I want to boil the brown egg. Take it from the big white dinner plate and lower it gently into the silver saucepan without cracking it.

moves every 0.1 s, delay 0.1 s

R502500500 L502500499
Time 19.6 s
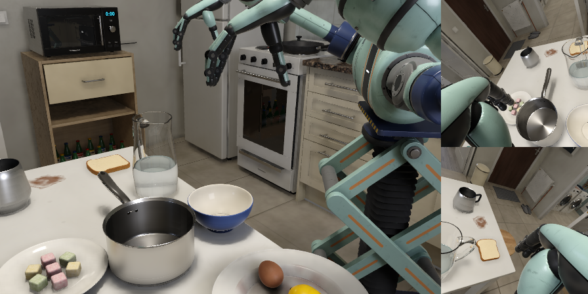C522 R478540519500600501401500514096t515488623i521606624m504606625r487607622e545513584 L504539407501600500599499486096t515512623i521394624m504394625r487393622e587535363

L504506497500499500500t500497501i500503501m500504500r500504500
R502499500 L506517494500497500500t500493501i500507501m500507500r500507500
L509529491500494500500t500490501i500510501m500510500r500510500
L510538488500492500500t500489500i500510500m500511500r500510500
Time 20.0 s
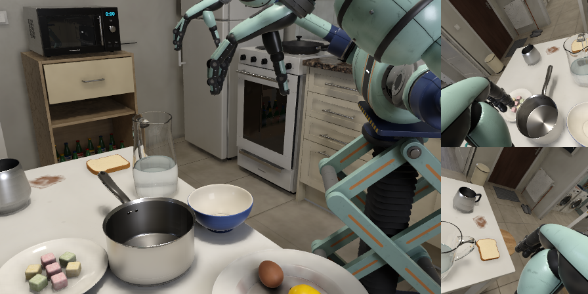C522 R478540519500600500401500514096t515488623i521606624m504606625r487607622e545513585 L505544406501600500599499489093t515507624i521400626m504399625r488399622e586540363

L510544487500491500500t500490500i500510500m500511500r500511500
L511547486500491500500i500510500m500510500r500510500e494558509
L511546487500491500500t500487500m500504500e509544507
L511545487499491500500t500498500i500499500r500501500e522529503
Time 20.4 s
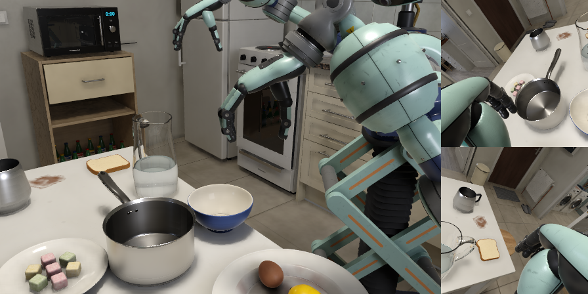C522 R477540519500600500401500514096t515488623i521606624m504606625r487607622e545513585 L509562400500600501600500502068t515496624i521413626m504412625r488412622e580570365

L511545486499491499500t500498500i500501500m500502500r500501500e527524502
L511544486500491499500r500501500e525525505
L510544486500490500500e522529510
L510545487499491500500e522529512
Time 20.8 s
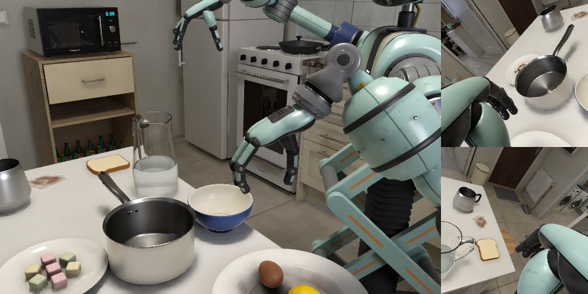C522 R478540519500600500401500514096t515488623i521606624m504606625r487607622e545513585 L513582394500600501599500516063t515492624i521415626m504414625r488413622e591586368

L510542488499491500500
L510539488500492500500
L508532490500494500500
L506525492500495500500
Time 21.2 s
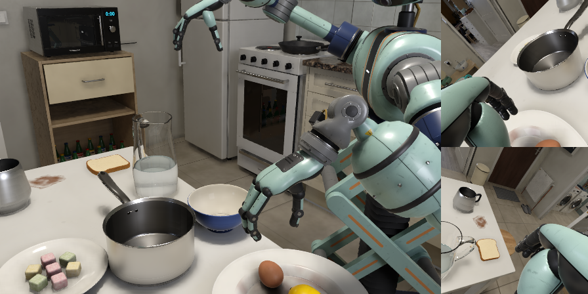C522 R478540519500600501401500514096t515488623i521606624m504606625r487607622e545513585 L516598390500600500596500527062t515492624i521415626m504415625r488414622e603600375

L504517495500496500500
L503511497
L503505498500499500500
L502502499
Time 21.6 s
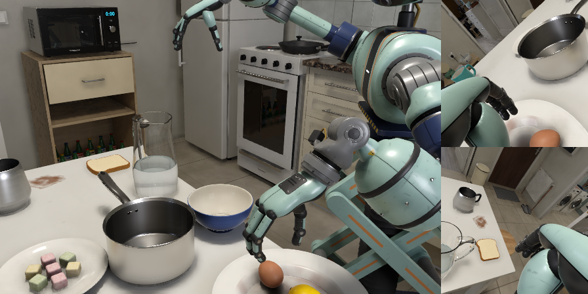C522 R478540519500600500401500514096t515488623i521606624m504606625r487607622e545513585 L517606387500600500595500532062t515492624i521415626m504415625r488414622e608604379

hold
hold
hold
hold
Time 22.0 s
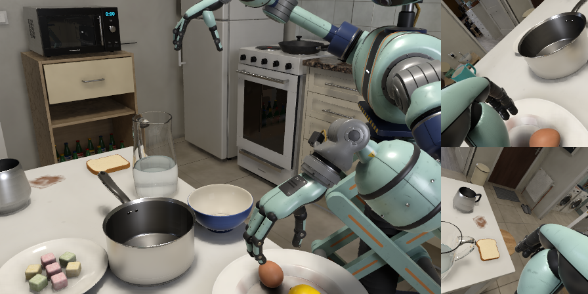C522 R478540519500600501401500514096t515488623i521606624m504606625r487607622e545513585 L518607387500600500594500533062t515492624i521415626m504415625r488414622e608605379

hold
L502498500
hold
hold
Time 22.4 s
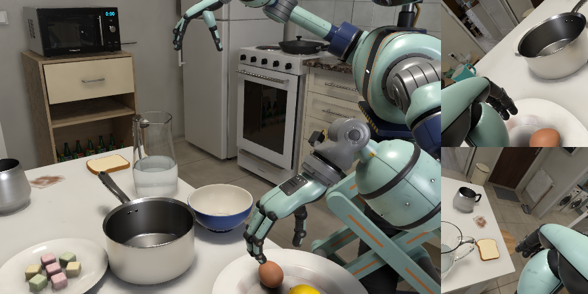C522 R478540519500600501401500514096t515488623i521606624m504606625r487607622e545513585 L518606387500600500594500533062t515492624i521415626m504415625r488414622e608605379

L502500501
L501507505t500499500r500502500
L500516509t500494500i500503500m500502500
L499523510t500499500i500501500m500501500r500501500
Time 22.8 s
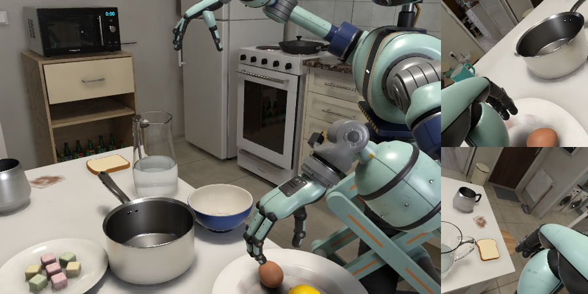C522 R478540519500600501401500514096t515488623i521606624m504606625r487607622e545513585 L518608389500600500594500533062t515491624i521415626m504415625r488415622e609605379

L499527508t500498500i500501500m500501500r500501500
L500525505t500501500m500501500
L501521502t500499500i500502500m500502500r500502500
L502515500500500501500i500501500m500501500r500503500
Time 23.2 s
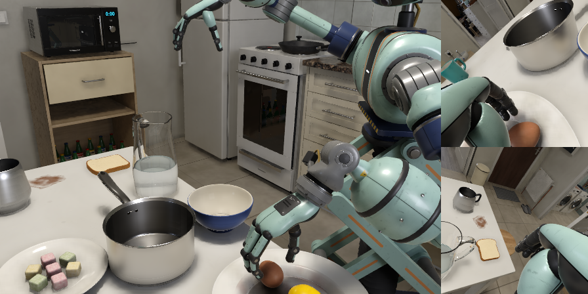C522 R478540519500600501401500514096t515488623i521606624m504606625r487607622e545513585 L517619392501600500594500533058t515489624i521416626m504416625r488416622e612609383

L502511499t500494500i500503500m500501500
Lt499500500i500500499
L501501500t500496500i500503500m500502500
Lt500501500i500501500
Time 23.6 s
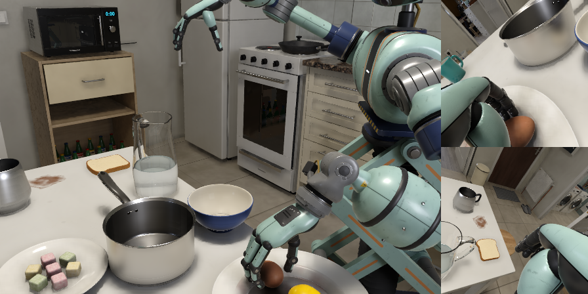C522 R478540519500600501401500514096t515488623i521606624m504606625r487607622e545513585 L517623391500600500594500533053t515486625i521419625m504417625r488418622e615610385

Lt500497500i500504500m500503500r500503500
Lt500496500i500505500m500505500r500505500
Li500505500m500505500r500505500
Lt500496500i500504500m500505500r500505500
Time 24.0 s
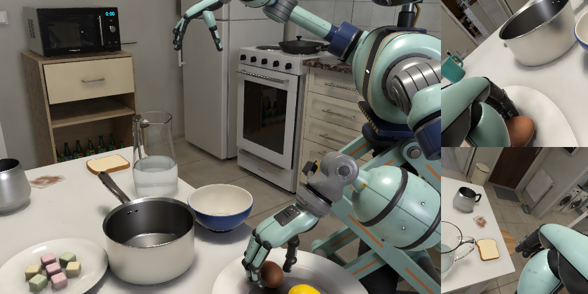C522 R478540519500600501401500514096t515488623i521606624m504606625r487607622e545513585 L517623392500600500594500533046t515483625i521423625m504422625r488422622e615610385

Lt500496500i500505500m500505500r500505500
Lt500496500i500505500m500505500r500505500
Lt500496500i500504500m500505500r500505500
Lt500499500i501500500m500501500r500505500
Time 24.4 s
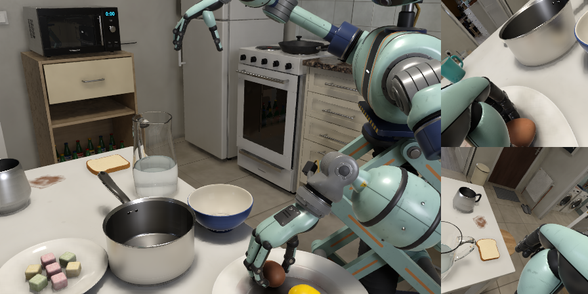C522 R478540519500600501401500514096t515488623i521606624m504606625r487607622e545513585 L517623392500600500594500533038t515480625i521428625m504427626r488427622e615610385

Lt500495499i500502500
Lt500492498i500503499m500501499
Lm500502499
Lt500493499i500505499m500504499r500502500
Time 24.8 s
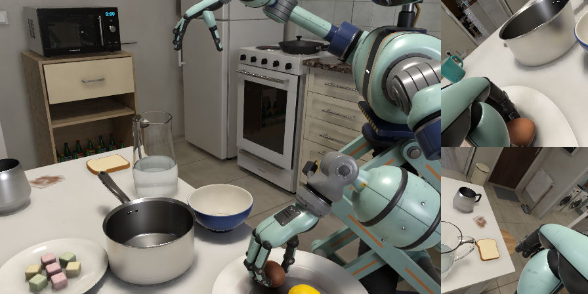C522 R478540519500600501401500514096t515488623i521606624m504606625r487607622e545513585 L517623392500600500594500533036t515478624i521428625m504427626r488432622e615610385

hold
hold
L501491500
L501481500
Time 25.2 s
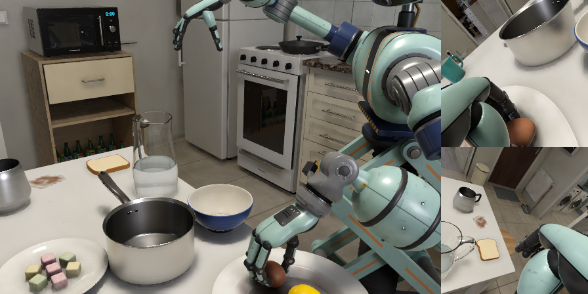C522 R478540519500600501401500514096t515488623i521606624m504606625r487607622e545513585 L517623392500600500594500533036t515479624i521429625m504427625r488434622e615610385

L501470500
L500463500
L494456502e463474476
L487454505
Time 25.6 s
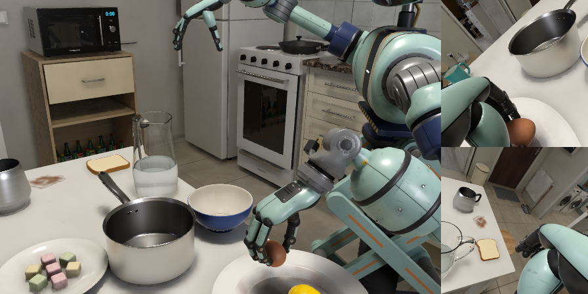C522 R478540519500600501401500514096t515488623i521606624m504606625r487607622e545513585 L516610392500600500594500533036t515479624i521429625m504428625r488434622e610607381

L476458508
L467466511
L462478513
L460487514
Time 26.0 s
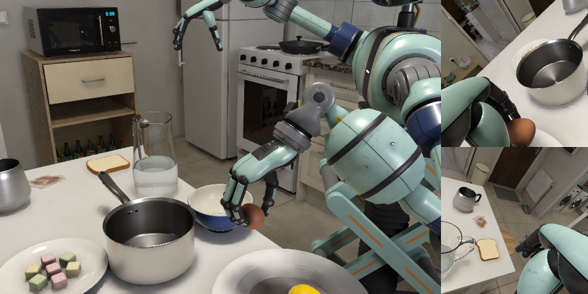C522 R478540519500600501401500514096t515488623i521606624m504606625r487607622e545513585 L504594396500600500594500533035t515479624i521429625m504428625r488434622e592593372

L463495512
L468500509e468473499
L469502509501500501500e464494509
L464502511e455510520
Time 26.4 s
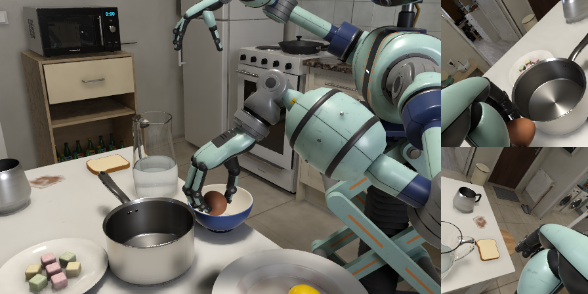C522 R478540519500600501401500514096t515488623i521606624m504606625r487607622e545513585 L489592401501600499594499533035t515479624i521429625m504428625r488434622e579577368

L459503514
L458503516
L459502516
L465501514
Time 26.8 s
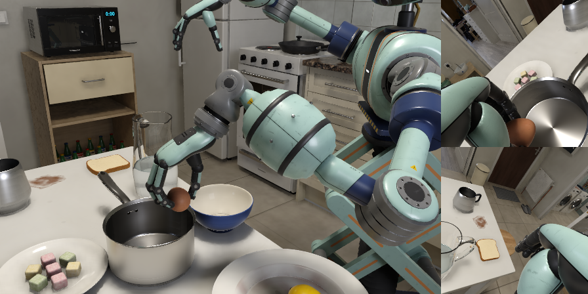C522 R478540519500600501401500514096t515488623i521606624m504606625r487607622e545513585 L471593407501600500594499534035t515479624i521429625m504428625r488434622e563580376

L473501512
L482501509
L489501505
L495500502
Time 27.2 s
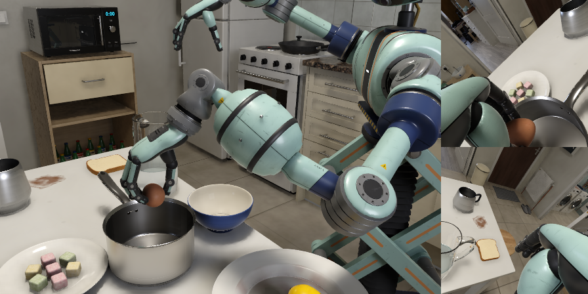C522 R478540519500600501401500514096t515488623i521606624m504606625r487607622e545513585 L461594411501600500594499533035t515479624i521429625m504428625r488434622e551583384

hold
hold
hold
hold
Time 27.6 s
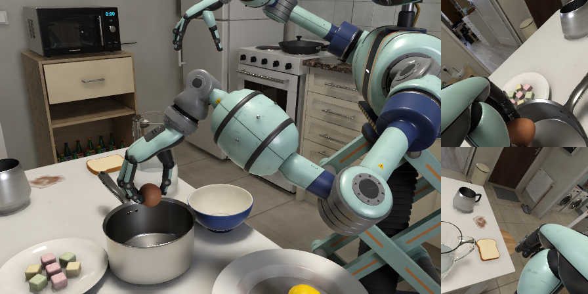C522 R478540519500600501401500514096t515488623i521606624m504606625r487607622e545513585 L459594411500600500594500533035t515479624i521429625m504428625r488434622e550583386

L501510500
L501522500t501492499
L502533500
L502538500
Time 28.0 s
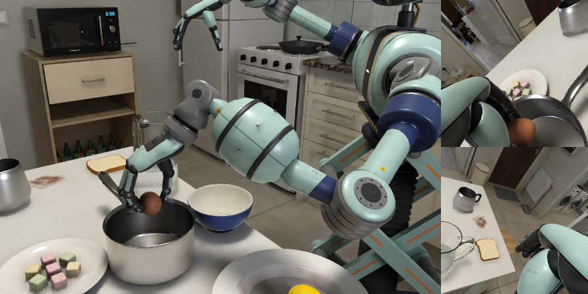C522 R478540519500600500401500514096t515488623i521606624m504606625r487607622e545513585 L459600411500600500594500533035t515479624i521429625m504428625r488434622e552585385

L501539500
L501536500
L501528500
L502521499
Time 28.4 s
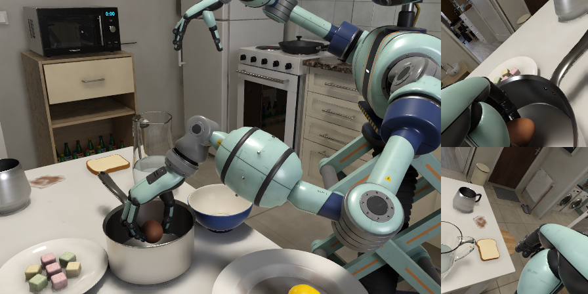C522 R478540519500600501401500514096t515488623i521606624m504606625r487607622e545513585 L459616411500600500594500533035t515478625i521429625m504427625r488434622e556591385

L502513499
L502507499
hold
L501500500
